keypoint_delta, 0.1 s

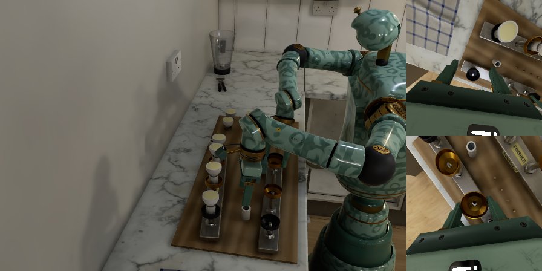R 230 764 1129, -17 95 -26, -84 0 54, 56. L 105 704 887, -10 99 0, 0 0 100, 72. Base. Camera 1821, -1 51 86, 100 1 0

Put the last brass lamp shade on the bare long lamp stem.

R500513501496499501504500495 L500501500 B500500500
